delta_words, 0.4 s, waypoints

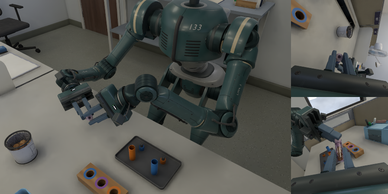R -198 488 541, 54 11 -84, -84 13 -53, 19. L -172 465 497, -83 56 4, -52 -79 31, 19. Base. Camera 1377, 0 61 79, 100 0 0

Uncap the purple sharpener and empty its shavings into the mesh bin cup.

R left 18 down 16 away 19 tipaway 1 cw 2 tipright 1 close 19 L right 9 up 14 near 18 ccw 1 close 19 B500500500
